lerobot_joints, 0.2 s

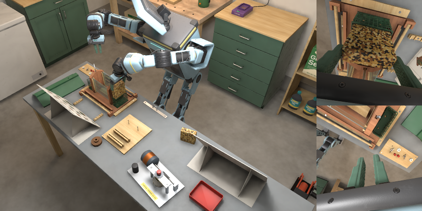R joints 135 73 -89 116 -75 106 2, 402 -374 317, 0 0 -100, 69 -73 0, 17. L joints 137 -1 -118 83 -55 54 158, 477 -105 199, -1 -26 -96, 100 -2 -1, 98. Torso joints 431. Base. Camera 1317 1075 1440, -50 -48 -72, -67 74 -3
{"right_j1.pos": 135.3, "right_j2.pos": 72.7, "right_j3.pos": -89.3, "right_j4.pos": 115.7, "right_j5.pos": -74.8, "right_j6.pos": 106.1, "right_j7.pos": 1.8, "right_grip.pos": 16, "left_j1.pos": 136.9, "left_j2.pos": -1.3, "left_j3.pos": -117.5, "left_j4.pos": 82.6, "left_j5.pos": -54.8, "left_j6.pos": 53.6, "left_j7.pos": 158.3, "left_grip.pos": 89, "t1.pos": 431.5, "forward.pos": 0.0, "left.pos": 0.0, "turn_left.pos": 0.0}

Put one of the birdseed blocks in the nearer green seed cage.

{"right_j1.pos": 135.2, "right_j2.pos": 72.7, "right_j3.pos": -89.3, "right_j4.pos": 115.7, "right_j5.pos": -74.8, "right_j6.pos": 106.1, "right_j7.pos": 1.8, "right_grip.pos": 16, "left_j1.pos": 134.5, "left_j2.pos": -1.9, "left_j3.pos": -118.9, "left_j4.pos": 82.1, "left_j5.pos": -55.8, "left_j6.pos": 52.0, "left_j7.pos": 158.1, "left_grip.pos": 79, "t1.pos": 431.5, "forward.pos": -0.1, "left.pos": 0.1, "turn_left.pos": 0.0}
